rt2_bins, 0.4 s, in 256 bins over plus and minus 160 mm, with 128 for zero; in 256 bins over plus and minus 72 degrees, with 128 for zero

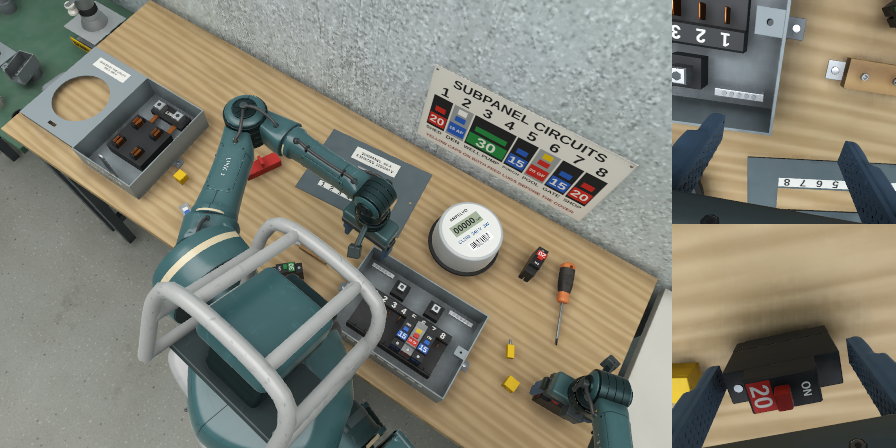R 455 -373 863, 0 0 -100, 31 -95 0, 92. L 365 137 957, -1 1 -100, -19 98 1, 87. Base. Camera 26 -137 1977, 28 31 -91, 76 -65 1

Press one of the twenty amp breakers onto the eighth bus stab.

0 128 128 123 128 128 128 41 128 128 128 128 128 128 52 128 128 128
